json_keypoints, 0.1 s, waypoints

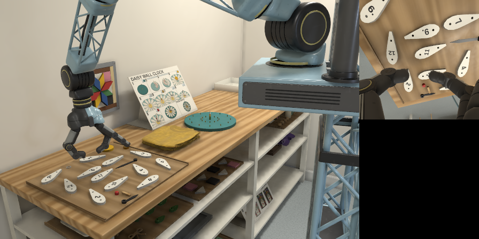R 692 189 118, -3 -3 -100, -55 -84 4, 37, tips 0 -31 158, 30 124 157, 0 29 160, -30 124 157. Base. Camera 4 1023 583, 37 -87 -32, -93 -38 -3
{"arm": {"points": [695.3, 192.2, 238.0, 707.7, 213.2, 117.0, 676.3, 165.3, 119.1], "thumb": [0.0, -31.5, 157.9], "index": [30.3, 124.4, 157.2], "middle": [0.0, 29.2, 160.0], "ring": [-30.3, 124.4, 157.2]}, "base": [0.0, 0.0, 0.000]}

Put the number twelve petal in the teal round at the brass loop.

{"arm": {"points": [727.2, 240.1, 215.8, 741.0, 262.8, 95.3, 710.7, 214.1, 96.3], "thumb": [0.0, -31.4, 158.0], "index": [30.3, 124.3, 157.3], "middle": [0.0, 29.4, 160.1], "ring": [-30.3, 124.3, 157.3]}}
